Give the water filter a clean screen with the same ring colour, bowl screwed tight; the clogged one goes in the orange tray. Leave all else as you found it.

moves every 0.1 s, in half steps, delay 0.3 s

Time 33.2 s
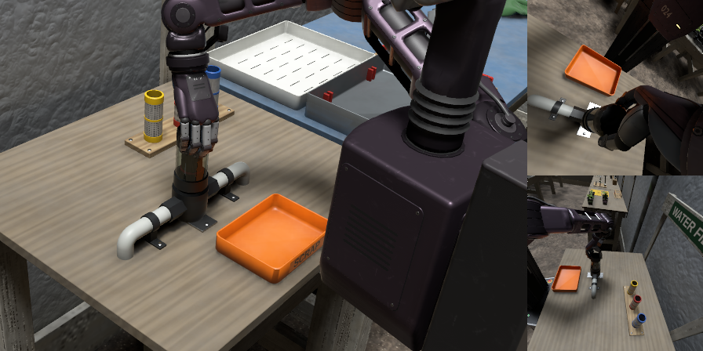C533 R490651503477594524563534430051t513509605i517573605m503572605r489565603l477567592e546584509

Rt501521497i500486499m500493499
R503502495t500501500i500500501m500499500
Rt500498500i500502500m500502500r500502500l500502500
R501500496502508500500t500497500i500504500m500505500r500505500l500505500
R499500496502550500500t500490499i500510499m500510500r500513500l500509499e504492499
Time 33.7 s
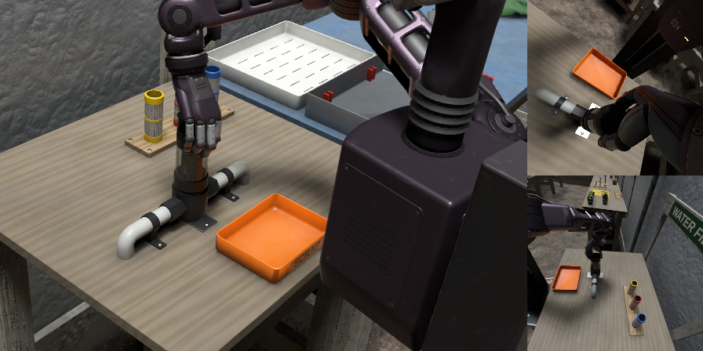C533 R490652503477594524563534430054t513507605i517574606m503572605r489565603l477567592e546584509

R497500497502596500500i500507500m501507500l500508499
R495498497502624500500t500494500i500501500m501501500
R495498497500628500500t500501500i500496500l500502499e531506522
R495498497500628500500l500502499e539514528
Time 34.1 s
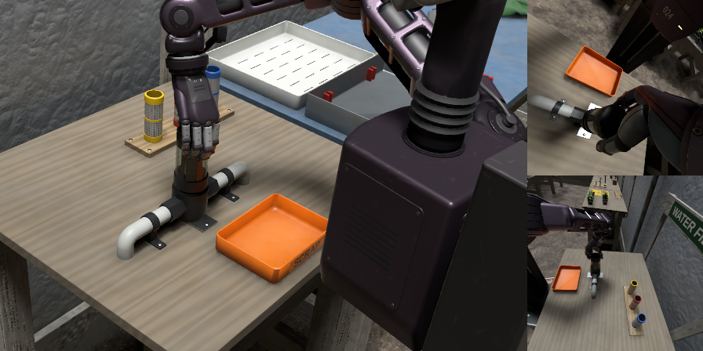C533 R490652503486594531538534414069t513499604i517582605m503580606r489576603l477575591e547583509

R496500499500628500500t500503500e538506522
R496498501500628500500e533490511
R496498501500628500500t500501500l500501500e527478502
R496498499500628500500e521470493
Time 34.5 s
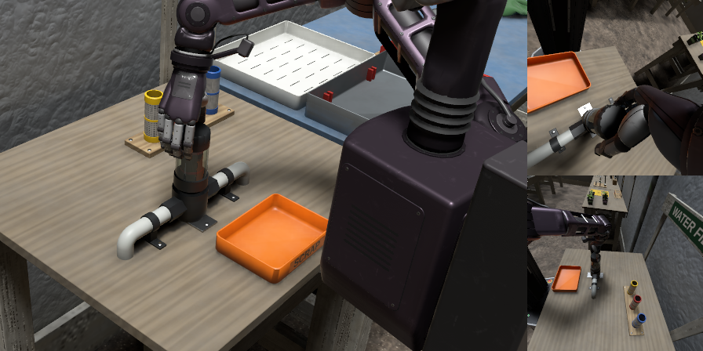C533 R490652503516594531457535417065t513500604i517578605m504578606r489578603l477578590e554584513

R498498500500628500500e515476495
R498498502500630500500e511484495
R501500504500630500500e505492497
R500500502502630502500e496490493
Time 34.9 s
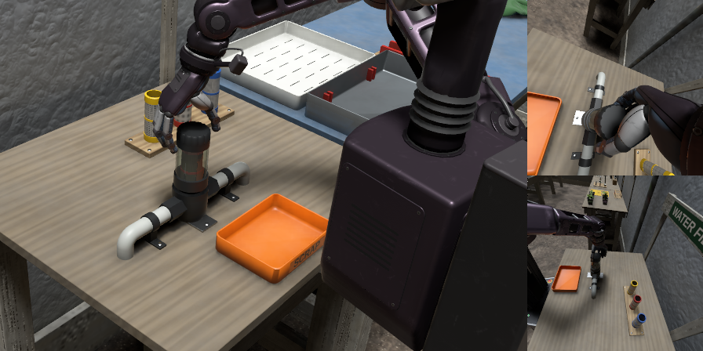C533 R490652503534594507408535481065t513501604i517578605m504578606r489578603l476579590e558579513

R500498500502630502500e487488489
R502498500500630500500
R504500501500628500500
R504500501500628500500
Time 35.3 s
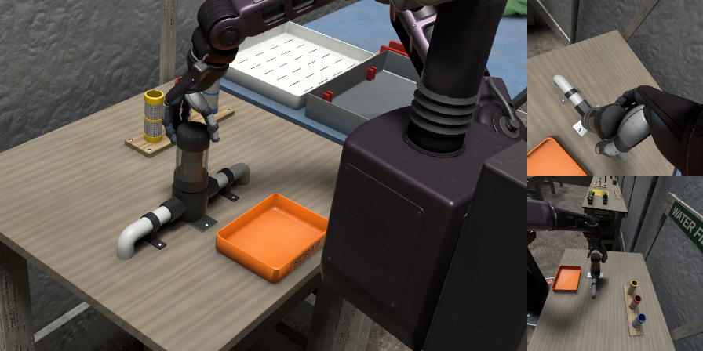C533 R490652503526594478429534561064t513501604i517578605m504578606r489578603l476579590e558577511

R505498497502630500500
R505498497502628500500e462486466
R505498495502628500500
R503500495500628500500e465496473
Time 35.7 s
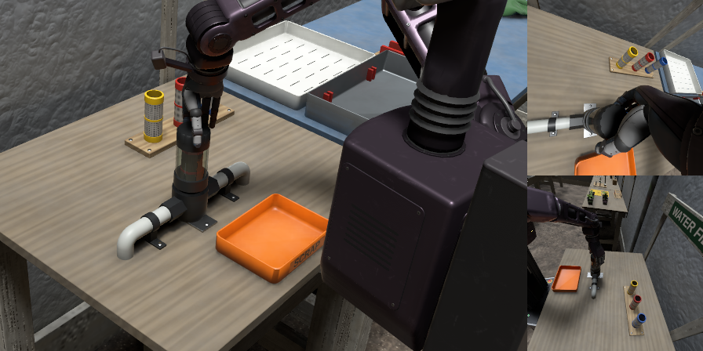C533 R491652503495594466514534593064t513501604i517578605m504578606r489578603l476579590e551573506

R503500493500620500500
R501500496502578500500
R501500496502532500500
hold
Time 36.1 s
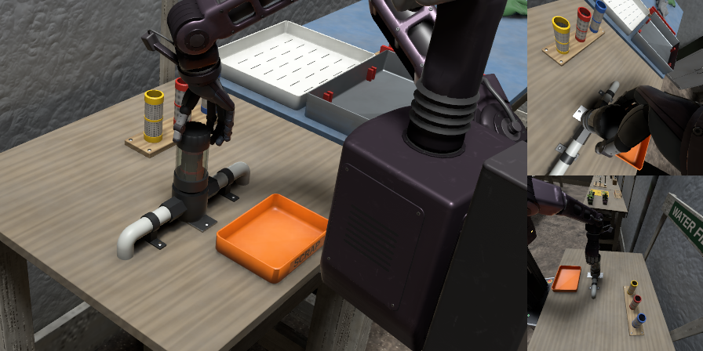C533 R490652503473594479574534557064t513501604i517578605m504578606r489578603l476579590e545572500

hold
R500498498
Rt500514500i500488500m500488500r500489500l500489502
hold
Rt500513500i500488500m500488500r500489499l500493501
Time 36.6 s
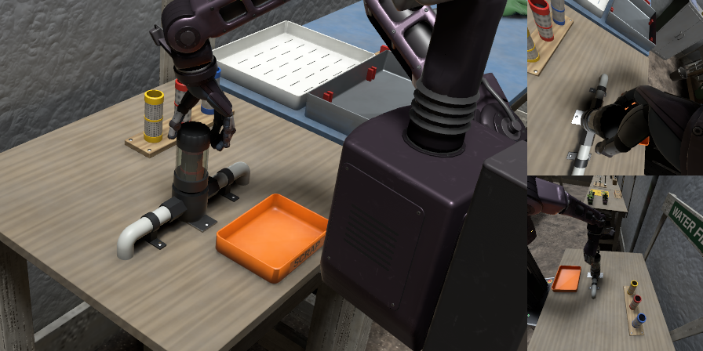C533 R491652503470594483582534546064t513501604i517578605m504578606r489578603l476579590e544572499

Rt500507500i500497500m500500499r500498499
Rt501523497i500489499m500496498
Rt503538491i500481498m500492498
R500498498500474500500t503540489i499478497m500489498
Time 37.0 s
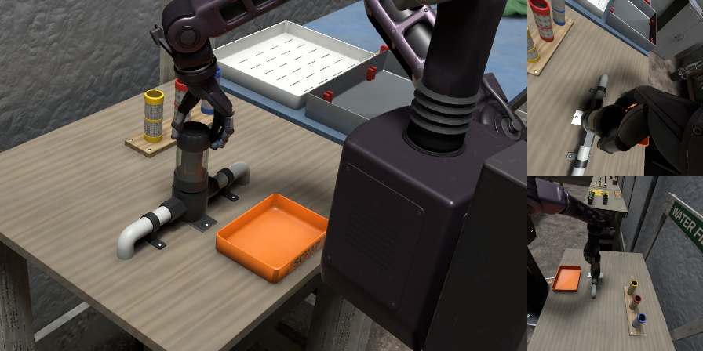C533 R491652503471594483582534546053t513506604i518573605m503572606r489567602l477570592e544572499

R500498500498430500500t503540488i499475496m501486498r500498500l500498500
R498498502498394502500i499474496r500497500e529498518
R497498503498380502500
R496498501498376502500m501485497e537504529
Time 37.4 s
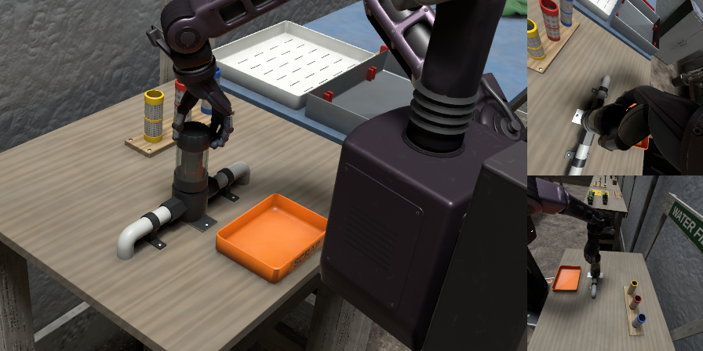C533 R490652503475594477571533563051t513510605i518574605m503573605r489568602l477570592e545572500

R494498501498376500500
R494498499498378500500
R493496497498378500500e541522536
R493496497496378501500
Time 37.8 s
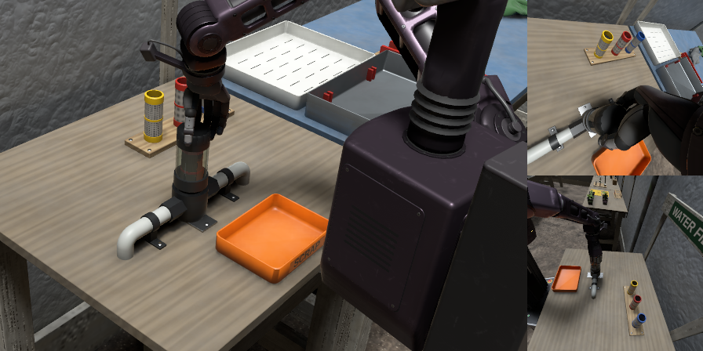C533 R490651503501594466500534594051t513510605i518574605m503573605r489566602l476568592e551573505

R495496495496376501500e535534535
R495496495498376500500
R494496493498378498500
R496494493498378498500e510548525
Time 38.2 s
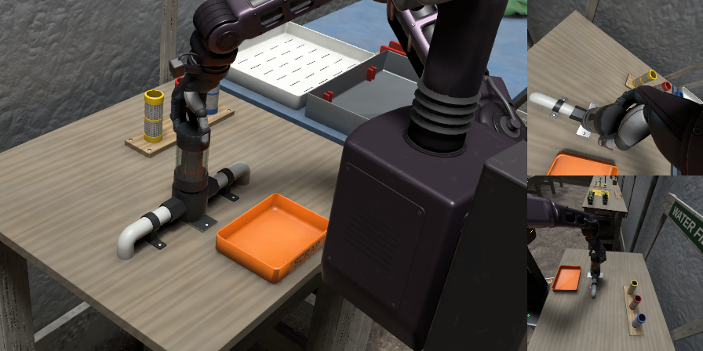C533 R491651503526594478428534561051t513510605i518574605m503573605r489566602l476568592e558579513

R496494491498376498500e500546518
R498494490500376498500e489546513
R500494490500378498500e481544508
R502494489500378498500e474534502
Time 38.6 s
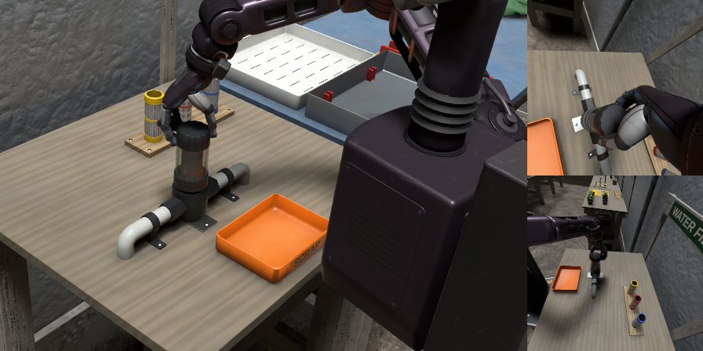C533 R490651503533594506407534485050t513510605i518573605m503573605r489566602l476568592e561588518

R502494489499376496500e466502487
R504492491501376496500e457468473
R504492491502376498500e457454464
R505492493502378498500e457456462
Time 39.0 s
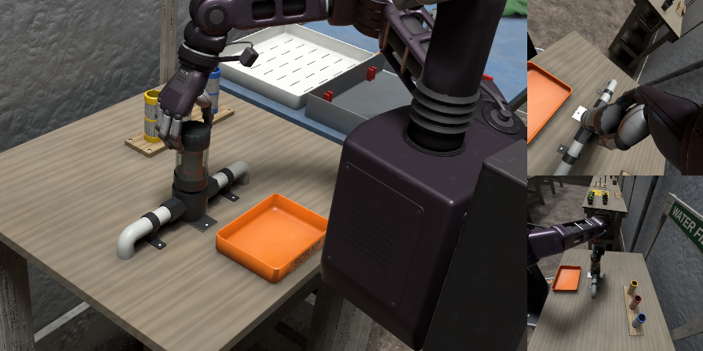C533 R490651504517594529450533420050t514510605i518574605m503573605r489566602l476568592e557594518

R507492494502376500500t501539488e459460462
R505492495502402500500e470466468
R503492495502446500500e484480481
hold
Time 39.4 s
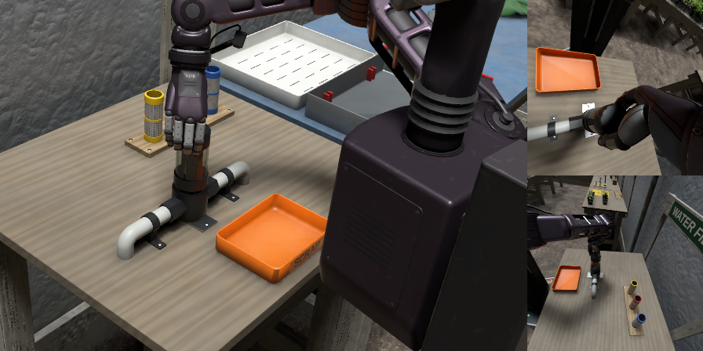C533 R490651504489594532527533410050t513510605i518574605m503573605r489566602l476568592e549586512

hold
R500500498
R499496496502502500500
R499486496502508500500
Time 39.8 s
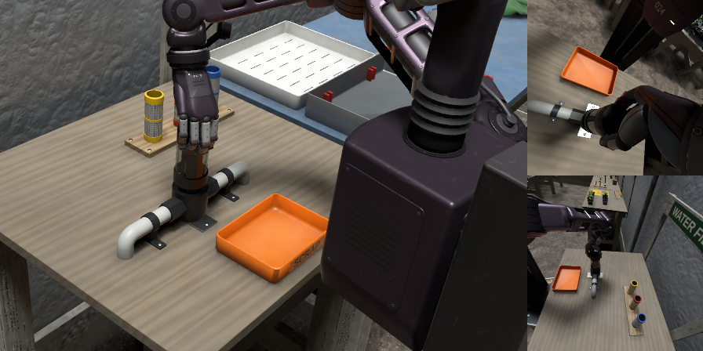C533 R490650503482594529548534419050t511511604i518574605m503573605r489566602l476568592e547584509

R499474496500518500500t505538488
R499452496500534500500
R500434498500548500500e516462488
R497422497500556500500e517456484
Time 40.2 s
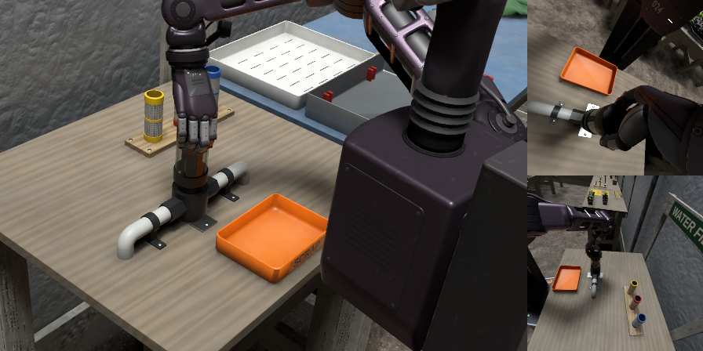C533 R490648503484594530543534416050t511511604i518574605m503573605r489566602l476568592e548583509

R495420497500558500500e515458482
R484432503500560500500e504470483
R472450510502560500500
R455474520502560500500
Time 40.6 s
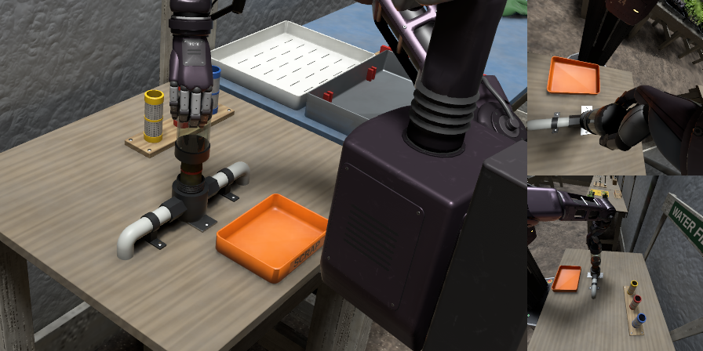C533 R490633503496594534511534406050t512511604i518574605m503573605r489566602l476568592e551575506

R443492527500560500500e459526491
R439510530500560500500e454542498
R443522527500560500500e456544497
R454538523500560502500t505537488e472542504
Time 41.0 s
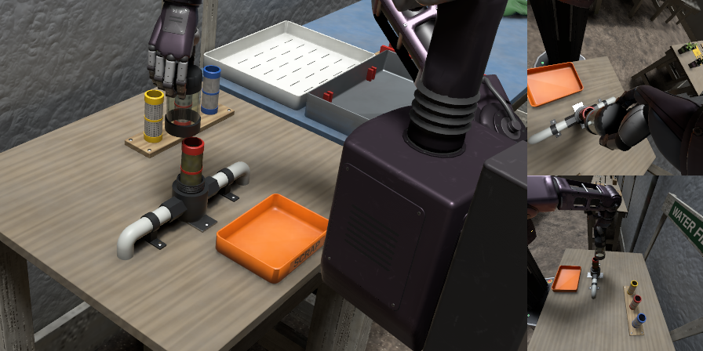C533 R483627507511594532471534411050t512511604i518574605m503573605r489566602l476568592e546575503

R465552518502560502500e483538508
R472564514502560502500e493536514
R474570512500560502500e497538515
R476574512501560504500e498542519
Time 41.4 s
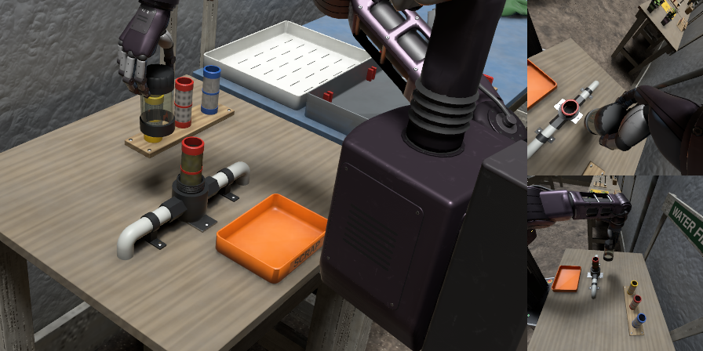C533 R473634512523594525436534431050t513511604i518574605m503573605r489566602l476568592e540584504

R478572511501558504500e498544517
R480572511500556502500
R481572508500552502500
R485570505500538502500e491540504
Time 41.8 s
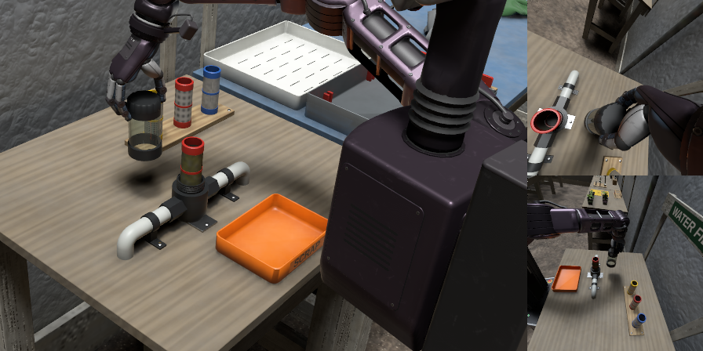C533 R468649515530594514413533463050t513511604i518574605m503573605r489566602l476568592e539592507

R490564502500524502500
R496552501
R500538498502504500500
R499522496
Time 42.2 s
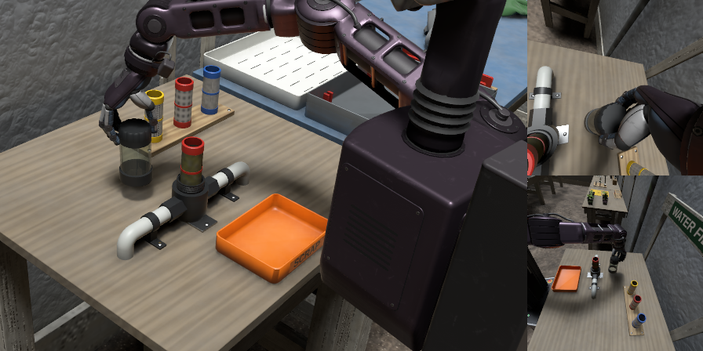C533 R465663516532595504406532489050t513511604i518574605m503573605r489566602l476568592e537600508

R500512498
hold
hold
hold
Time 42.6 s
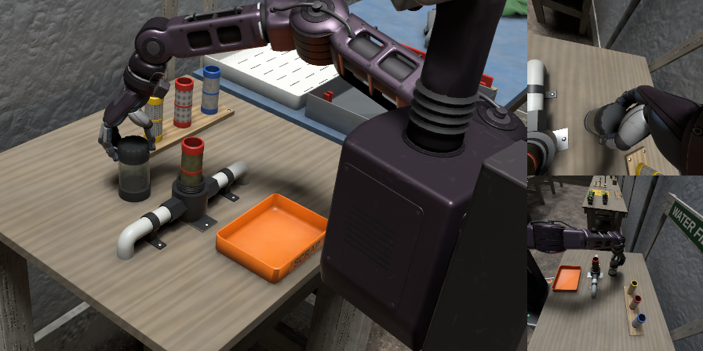C533 R465669516532595504406532491050t513511604i518574605m503573605r489566602l476568592e536603508

Rt501520496i499486499m501492499
Rt500501500i500500501m500500501
Rt500498500i500502500m500502500r500502500l500502500
R501500496t500497500i500504500m500504500r500505500l500504500
Rt500488499i500510499m500510499r500513500l500509499
hold
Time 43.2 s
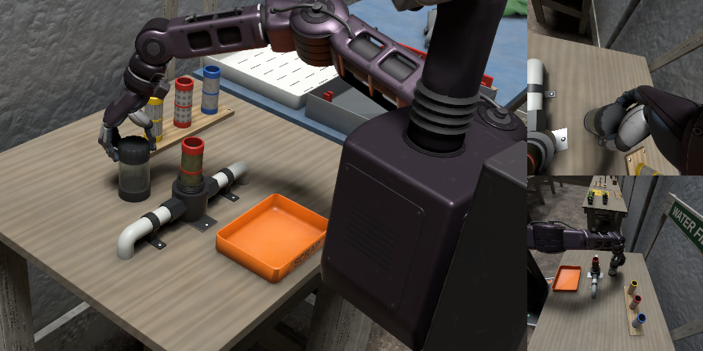C533 R465669517532595504406532491054t513508604i518575606m503574606r489566602l476568592e536603508

Rt500492500i500503500m500504500r500508500l501505499
Rt500499500i500496500m500497500l500504499
Rt500502500l500503499
R500498498t500503500l500502499
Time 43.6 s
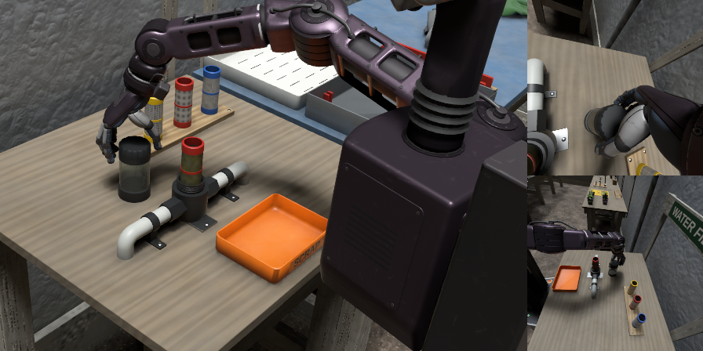C533 R465669516532595504406532491073t513497604i518584605m503583605r489578602l476577591e536603508

R500490498
R500476498
R502452498498504502500
R502424498495514507500
